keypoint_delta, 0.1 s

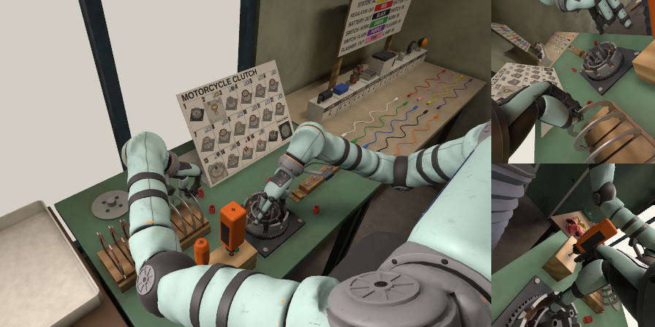R 92 589 502, -12 99 -12, -71 -17 -68, 57, tips 13 -8 104, 13 87 105, 5 36 63. L -106 589 561, 0 100 0, -72 0 -70, 0, tips 13 -33 104, 20 -42 105, 5 -43 104. Base. Camera 709, 4 65 76, 100 -6 0

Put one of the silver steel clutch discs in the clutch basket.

R500500500497499497503501503t500500500i500500500m500500500 L500485500t502484494i498508497m499506497 B500500500
